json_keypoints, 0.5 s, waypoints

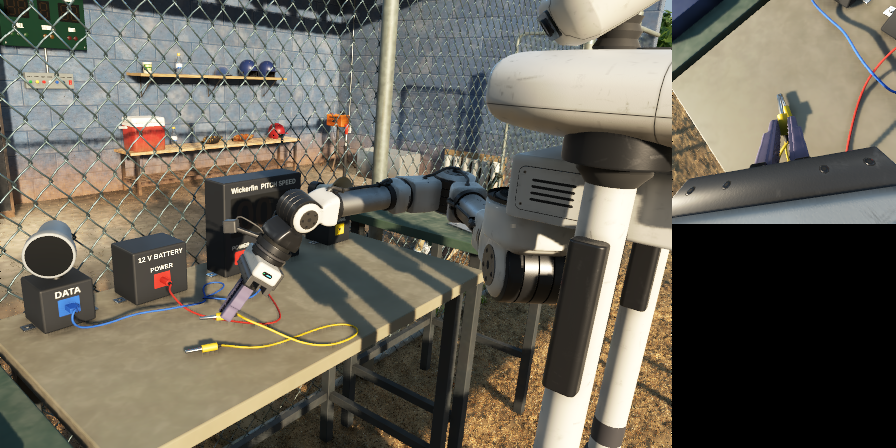R 683 210 79, 30 49 -82, 86 -50 1, 12. Base. Camera -30 729 500, 64 -72 -28, -74 -67 4
{"arm": {"points": [647.8, 150.4, 177.1, 669.5, 217.9, 78.9, 697.3, 201.7, 79.3]}, "base": [0.0, 0.0, 0.000]}

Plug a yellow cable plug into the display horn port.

{"arm": {"points": [713.4, -1.2, 204.2, 766.5, 43.9, 106.1, 777.3, 27.0, 106.1]}}
